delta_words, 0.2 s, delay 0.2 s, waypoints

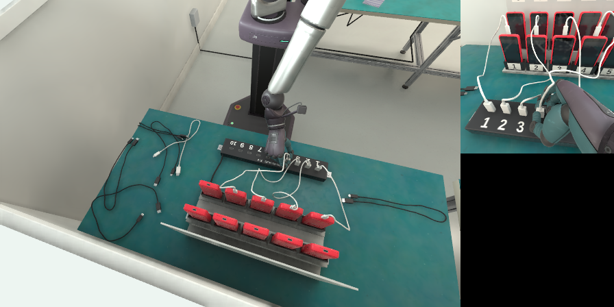R 178 713 321, 52 80 -29, -47 -2 -88, 0, tips 18 36 106, 19 55 109, 6 45 63, -10 43 56, -22 42 51. Base. Camera 754, -5 89 45, 100 6 0

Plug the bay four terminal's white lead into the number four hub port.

R left 1 down 6 away 2 tipaway 1 cw 1 open 1t503519488i503481486m500500500r500500500l501500501 B500500500
